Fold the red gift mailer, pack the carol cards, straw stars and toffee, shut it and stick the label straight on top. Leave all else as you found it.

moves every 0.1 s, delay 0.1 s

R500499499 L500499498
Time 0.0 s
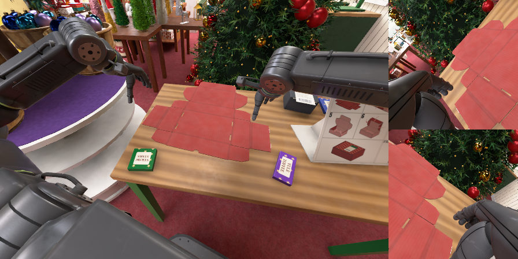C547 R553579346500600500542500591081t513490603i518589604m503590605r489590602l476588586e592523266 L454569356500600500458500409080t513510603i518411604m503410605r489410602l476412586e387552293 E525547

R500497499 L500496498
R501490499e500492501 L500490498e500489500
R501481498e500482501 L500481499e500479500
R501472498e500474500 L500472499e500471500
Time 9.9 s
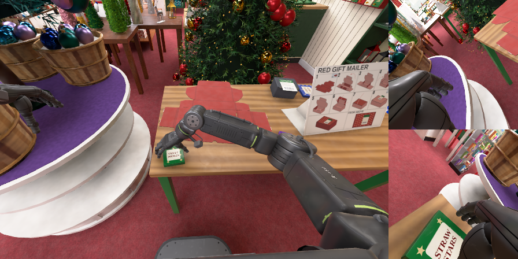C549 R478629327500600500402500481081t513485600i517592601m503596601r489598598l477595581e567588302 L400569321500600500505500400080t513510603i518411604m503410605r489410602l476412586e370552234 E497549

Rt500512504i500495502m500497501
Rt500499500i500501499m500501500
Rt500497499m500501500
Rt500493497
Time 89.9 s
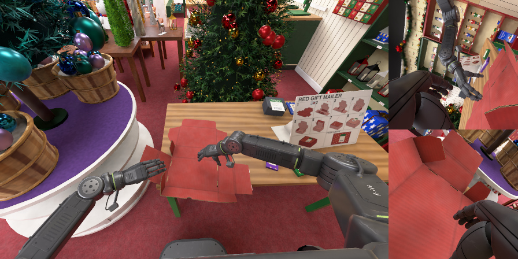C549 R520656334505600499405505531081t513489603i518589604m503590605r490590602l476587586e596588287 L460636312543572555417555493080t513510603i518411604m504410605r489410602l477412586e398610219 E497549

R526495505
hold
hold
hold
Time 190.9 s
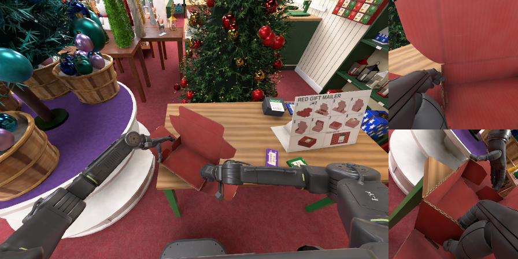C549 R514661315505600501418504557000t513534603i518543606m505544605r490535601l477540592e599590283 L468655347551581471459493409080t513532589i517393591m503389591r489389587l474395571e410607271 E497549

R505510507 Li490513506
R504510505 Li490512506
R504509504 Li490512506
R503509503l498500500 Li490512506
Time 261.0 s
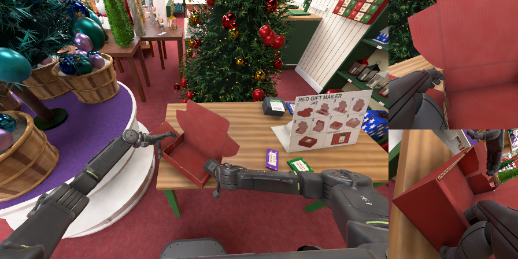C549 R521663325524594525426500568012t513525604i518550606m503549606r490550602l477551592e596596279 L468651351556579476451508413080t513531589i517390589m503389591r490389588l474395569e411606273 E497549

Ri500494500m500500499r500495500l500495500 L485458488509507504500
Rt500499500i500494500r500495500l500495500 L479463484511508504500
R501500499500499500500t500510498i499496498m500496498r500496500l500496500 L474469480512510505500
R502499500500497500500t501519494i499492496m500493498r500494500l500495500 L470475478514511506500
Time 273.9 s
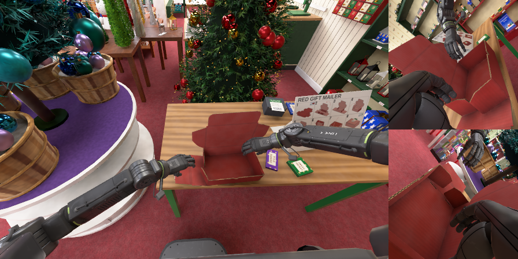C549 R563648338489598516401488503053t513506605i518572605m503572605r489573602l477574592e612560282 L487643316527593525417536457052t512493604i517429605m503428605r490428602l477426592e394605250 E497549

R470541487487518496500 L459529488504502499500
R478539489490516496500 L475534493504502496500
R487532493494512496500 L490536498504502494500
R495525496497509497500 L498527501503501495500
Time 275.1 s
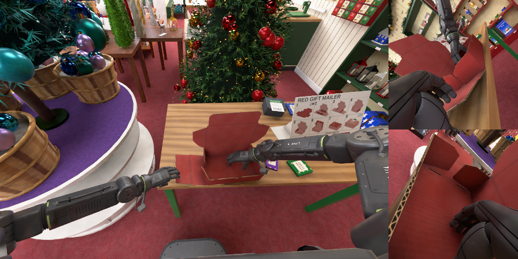C549 R553669335500600500406500533055t512504604i518572605m503571604r489573602l477574592e603568292 L475659314534589531418544463052t512493605i517429605m503428605r490428602l477426592e388596255 E497549

hold
Rt502505501
Ri499500500m500501501 L501500502
Rt502505501 L502500503
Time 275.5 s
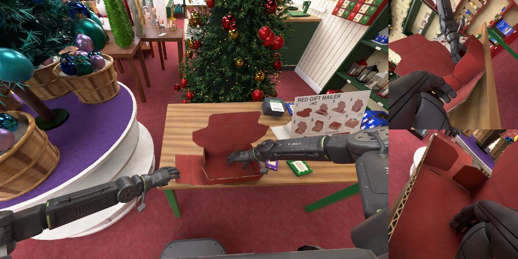C549 R553669335499600500405499533055t512504604i518572605m504571605r489573602l477574592e603568292 L475659314534589531418544463052t512493605i517429605m503428605r490428602l477426592e388596255 E497549

Rt502506501m500502501
hold
Rt502507501
hold
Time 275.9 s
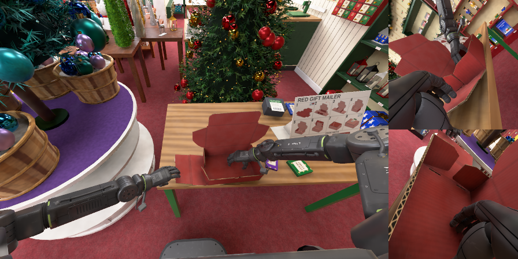C549 R553669335500600500405499533054t512505605i518572605m504572605r489573602l477574592e603568292 L475659314534589531418544463052t512493605i517429605m503428605r490428602l477426592e388596256 E497549

Rt502507501
Rm499502502 L504499501500502499500
R502511498t502505500 L502499503500504499500
Rt501509500i499496500m500498500 L491499508499505500500
Rt502517499i500491500m500496500 L483499511499506501500
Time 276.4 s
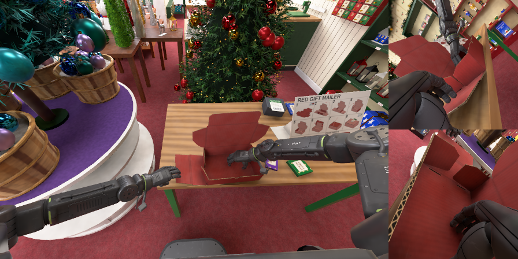C549 R553669336500600501405500533054t512505605i518572605m503572605r489573602l477574592e603568292 L476659314535588530418545464052t512493605i517429605m503428605r490428602l477426592e388593260 E497549

Rt502524497i500488499m500494499 L478501513498506500500
Rt502520499i500490500m500495500 L479506515497508500500
Rt501517499i500492500m500498500 L481511517495508499500
Rt501512499i500496500m500502500 L488514518495506500500e517490526
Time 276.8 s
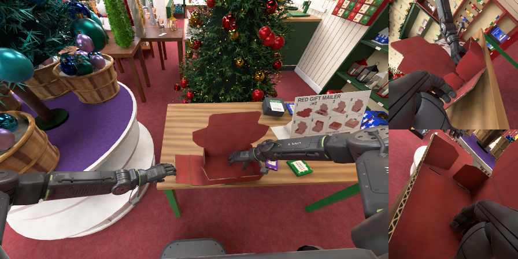C549 R554669335500600500406500533049t512507604i518570605m504567605r489573602l477574592e603568292 L469660318538589526416545471052t512493605i517429605m503428605r490428602l477426592e390576278 E497549

Rt501509500i500497500m500503500 L495514516496504500500e514503515
Rt501507500i500498500 L503511512
Rt500506500i500499500 L506507508
Rt500505500m500502500 L506503505
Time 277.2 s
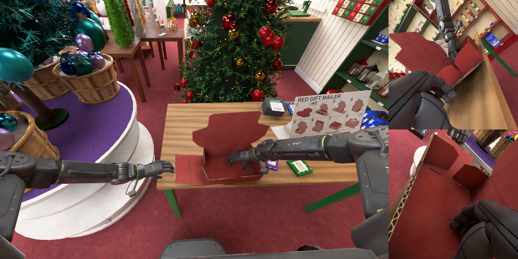C549 R553668335500600500406500533051t512506604i518570605m504569604r489573602l477574592e603568292 L467664323540589520415544473052t512493605i517429605m503428605r490428602l477426592e395577283 E497549

Rt500504501i500501501m500502501
hold
Rt500503501m500502501
hold
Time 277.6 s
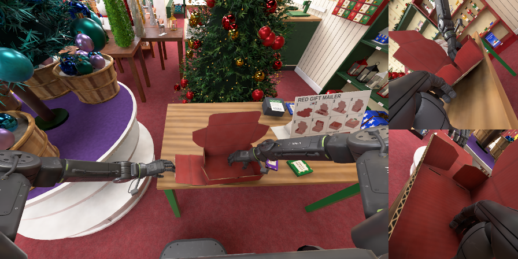C549 R553668335499600500406499533051t512505605i518569605m504570605r489573602l477574592e603568292 L468665324540589520414544473052t512493605i517429605m503428605r490428602l477426592e395577283 E497549

Ri500502500 L502500500
L506500501
L509498501
L511493501
L513488501500500501500
L516484502500499502500m500495501
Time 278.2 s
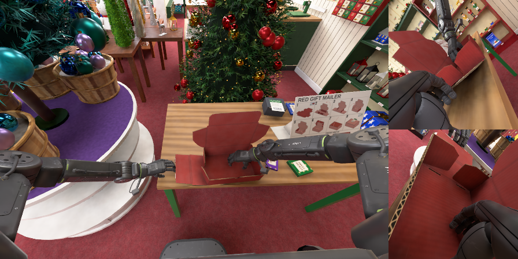C549 R554668335500600500406500533052t512505605i518569605m503569605r489573602l477574592e604568292 L470663324540589521415544473049t512493605i517431605m503432605r490428602l477426592e395577283 E497549

L519481502501499504500i501496500m500494501
L522480502501499505500m501493501
Rt501503500 L523480503500500507500i502494500m501492501
L523480503499500509500
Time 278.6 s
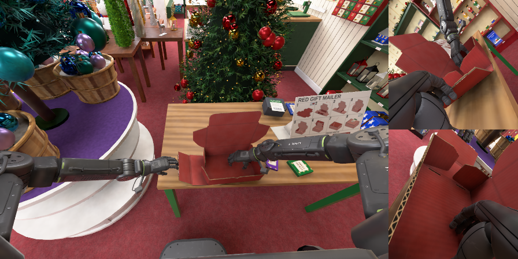C549 R554668336500600500406500533052t512505605i517569605m503569605r489573602l477574592e604568292 L475656325537590522414542472051t512494605i517430605m503430605r490428602l477426592e394576282 E497549

L527479503499500512500i501496500
L534478503499499514500m500496500
L542478505498500513500i500499500m500497500
L549482506498501509500i500501500m500498500
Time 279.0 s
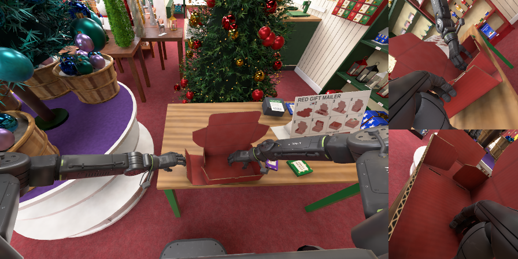C549 R553668335499600500406499533052t512505604i518569605m504570605r489573602l477574592e603568292 L483649325524595521409530471055t512494605i519426605m504426606r490428602l477426592e395579282 E497549

L548486507498502504500i499501500m500499500
L534492504499502501500m500502500
Lm500503500
Lm500503500
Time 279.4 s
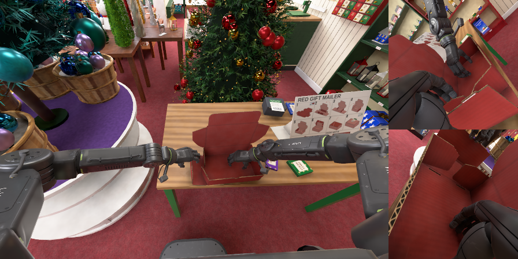C549 R553668335499600500406499533052t512505604i518569605m504570605r489573602l477574592e603568292 L496645327519596519407524472054t512494605i518428605m504425606r490428602l477426592e402581287 E497549

Lt501498500
Li500501500
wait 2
L501501501
Lt501498500
hold
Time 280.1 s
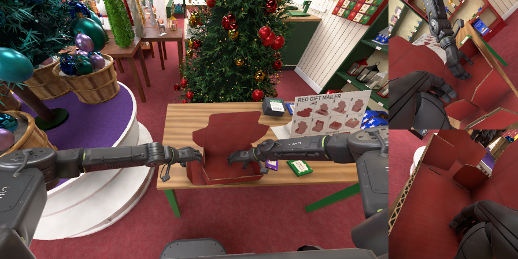C549 R553668335499600500406499533052t512505604i518569605m504570605r489573602l477574592e603568292 L497645327519596519407524472053t513494605i517429605m504428606r490428602l477426592e403582288 E497549

hold
L499509490498500501500
L498519480497500503500
L500527478495501504500
L505528483494503505500
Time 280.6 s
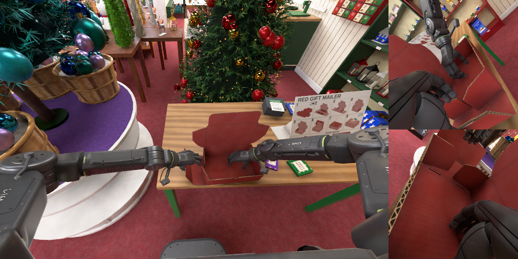C549 R553668335499600500406499533052t512505604i518569605m504570605r489573602l477574592e603568292 L496650322517597516406521472051t513492605i517429605m504428606r490428602l477426592e403585286 E497549

L508526491494504506500
L510521496494504507500t499500500
L512514499495504507500
L515508500496504508500t499501500
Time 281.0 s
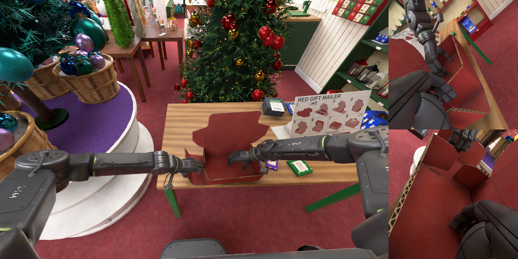C549 R553668335499600500406499533052t512505604i518569605m504570605r489573602l477574592e603568292 L499658319511599509404512475051t513492605i517429605m504428606r490428602l477426592e409585290 E497549

L516502500498505509500
L516498500498506509500e523488518
L514494501499505507500e519486516
L512492501499504505500t501499500
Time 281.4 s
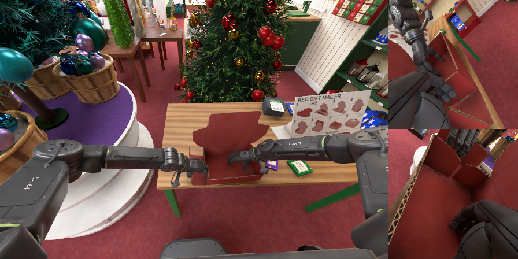C549 R553668335499600500406499533052t512505604i518569605m504570605r489573602l477574592e603568292 L504658319501600506402502481054t512495604i517429605m504428606r490428602l477426592e416581296 E497549

L511490501
L511490501i500501500m500501500r500502500l500502500
L513489503t501488500i500505500m500503499r500506500l500506500
L515489504t501480499i500509500m500505499
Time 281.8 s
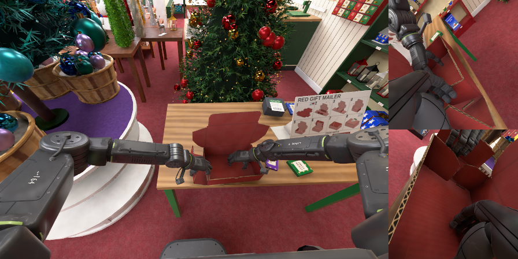C549 R553668335499600500406499533052t512505604i518569605m504570605r489573602l477574592e603568292 L507654319499600505401500483054t512496604i517429605m504429605r490429602l477428592e419579298 E497549

L517488507500500498500t501481498i500508499
L519488509500500496500t501489499i500506499m500504500r500502500
L519490510501500495500i500504499m500506500r500507500l500506500
L518493510501500496500t499500500i500502500r500508500l500508500
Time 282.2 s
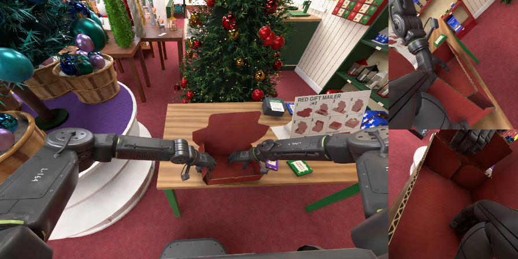C549 R553668335499600500406499533052t512505604i518569605m504570605r489573602l477574592e603568292 L513650322502600506402503483030t514480604i517440604m504435605r490436602l477434592e423578300 E497549

L515495509501500497500t498512501i500491501m500495501r500495500l500495500
L514497507501500497500t498516500i500488501m500491500r500489500l500489500
L509497505t498515499
L504496503t499509499
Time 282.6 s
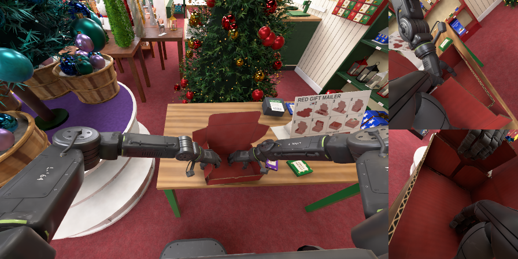C549 R553668335499600500406499533052t512505604i518569605m504570605r489573602l477574592e603568292 L517649324505600507402506483050t513494604i517431605m504431605r490431602l476428592e426578301 E497549

L495485504501498498500
L486474505502496496500
L474465505503494495500t500498501
L463464503504494495500t500496501
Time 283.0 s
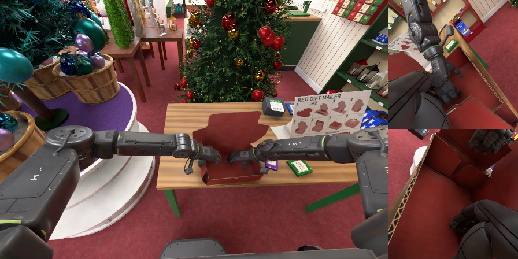C549 R553668335499600500406499533052t512505604i518570605m504570605r489573602l477574592e603568292 L515642325508599509402510480059t512500604i517429605m504429605r490428602l476426592e423577301 E497549

L451472501504494495500t501494501
L442482500504494495500t501495500e444485471
L437495498504494496500
L437505497504494496500t500498500
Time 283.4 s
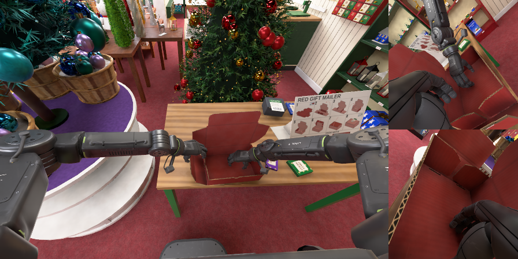C549 R553668335499600500406499533052t512505604i518569605m504570605r489573602l477574592e603568292 L496633326514598516405518473052t513494604i517429605m504429605r490428602l476426592e401571291 E497549

L443518496504496496500
L453526496504497496500
L470523497
L486513499
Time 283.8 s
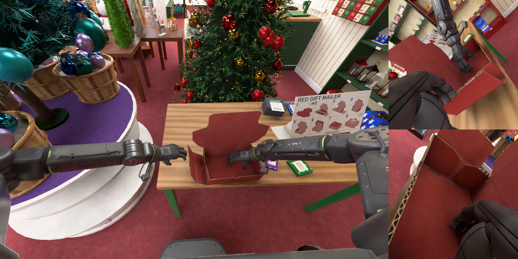C549 R553668335499600500406499533052t512505604i518569605m504570605r489573602l477574592e603568292 L480639325518596521408524470052t512493605i517429605m504429605r490428602l476427592e391571281 E497549

L497504500500500500500
L501501501
hold
L502503501500500499500
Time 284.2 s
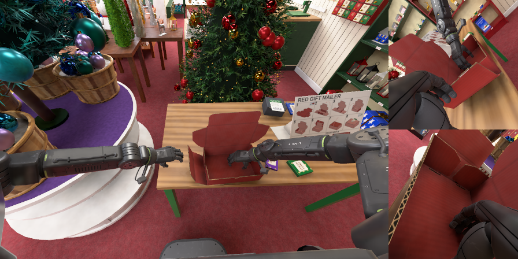C549 R553668335499600500406499533052t512505604i518569605m504570605r489573602l477574592e603568292 L478641325519596521408524470052t513493605i517429605m504429605r490428602l476427592e389571279 E497549

L505516500501500496500
L509530500502500493500
L517540501503500491500
L522540502503500490500
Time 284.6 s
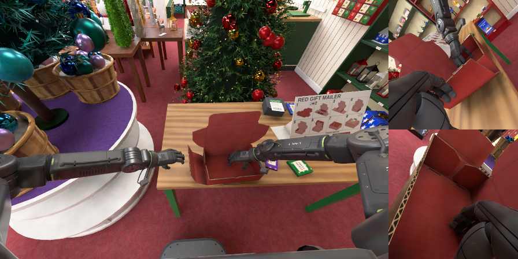C549 R553668335499600500406499533052t512505604i518569605m504570605r489573602l477574592e603568292 L480647325524595522409530470052t512493605i517429605m504429605r490428602l476427592e390575279 E497549

L526532502503500493500
L526519503
L524504503500500501500
L521492503498501503500
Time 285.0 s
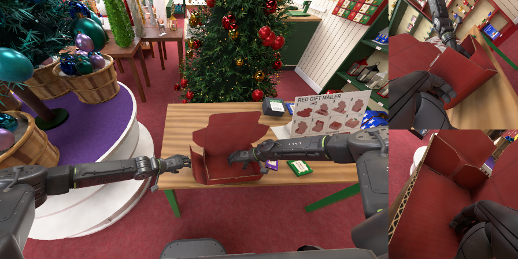C549 R553668335499600500406499533052t512505604i518569605m504570605r489573602l477574592e603568292 L489657326531592525412537471051t512493605i517429605m504429605r490428602l476427592e398588279 E497549

L521484503497502505500m499500501
L523481504497503507500
L526481504497503508500
L529482504496502508500m500499500
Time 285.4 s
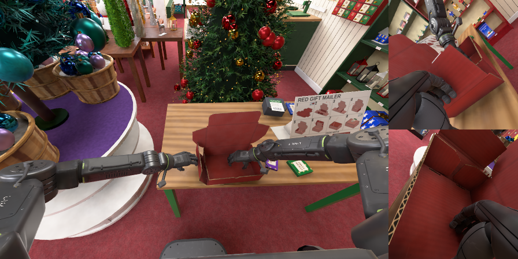C549 R553668335499600500406499533052t512505604i518569605m504570605r489573602l477574592e603568292 L495652326525594521409531473051t512493605i517429605m503429606r490428602l476427592e401587282 E497549

L531484504496502507500
L532486505497502507500
L529491505497503507500
L525496505496503507500
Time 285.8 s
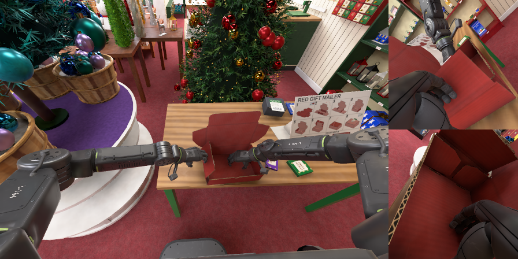C549 R553668335499600500406499533052t512505604i518569605m504570605r489573602l477574592e603568292 L506646328517597516406520474051t512493605i517430605m503428605r490428602l476427592e411585291 E497549

L519500504496504507500i501498500
L516503503496504508500
L514506503496504508500
L515508503495504508500i500497500
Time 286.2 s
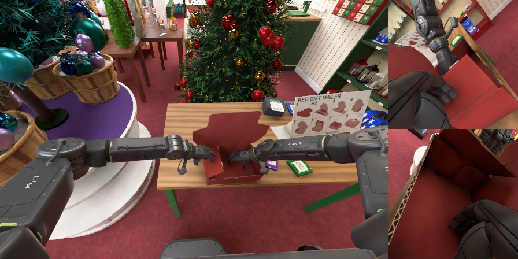C549 R553668335499600500406499533052t512505604i518569605m504570605r489573602l477574592e603568292 L512647329509599510403511478051t512493605i518430605m503428605r490428602l476427592e419582297 E497549

L516511504495504508500i500496500e528493513
L516513504496504508500e529495511
L514516504497504506500i500496500
L512519503498503503500i500496500
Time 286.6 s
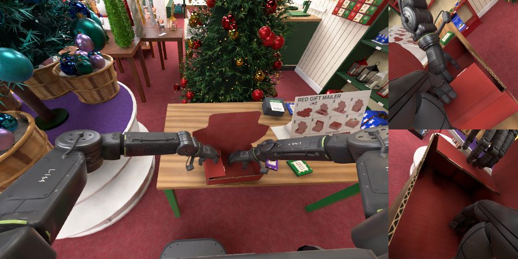C549 R553669335499600500406499533052t512505604i518569605m504570605r489573602l477574592e603568292 L516651330500600505402501482052t512493605i518427605m503429605r490428602l476427592e429580301 E497549

L509521502498502501500i500499500
L506521501i500502500
L503520501
L500518500
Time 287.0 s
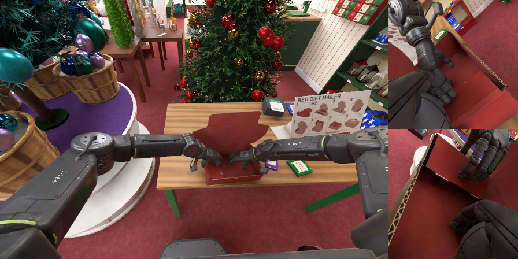C549 R553669335499600500406499533052t512505604i518570605m504570605r489573602l477574592e603568292 L519657330500600503401500484052t512493605i518427605m503428605r490428602l476427592e433583301 E497549

L499512500
Lm501500500
hold
hold
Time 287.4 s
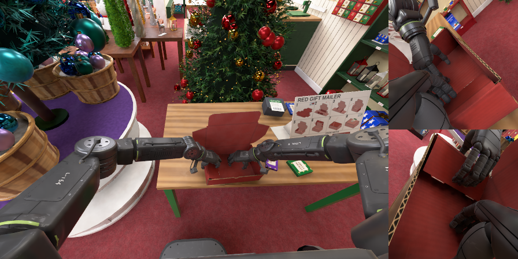C549 R553669335499600500406499533052t512505604i518570605m504570605r489573602l477574592e603568292 L518660330500600503401500484052t512493605i518428605m503427605r490428602l476427592e434586300 E497549

L499505504t500498500r500503500l500502500
L498508507t500496500r500505500l500504500
L497510507t500496500m499500500r500505500l500504500
L496509504t500496500r499500500l500504500
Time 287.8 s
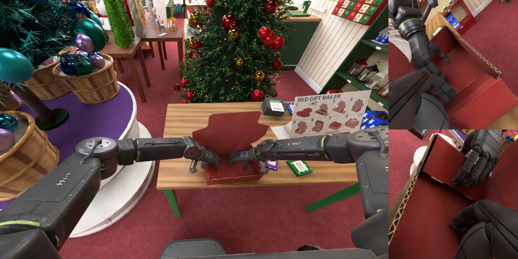C549 R553669335499600500406499533052t512505604i518570605m504570605r489573602l477574592e603568292 L518662331500600503401500484050t513491605i518428605m504427605r490431602l477430592e435587299 E497549

L495508502t500496500r500499500l500504500
L495508500500500500500t500496500l500504500
L495507500t500496500l500504500
L495505500t500496500l500504500
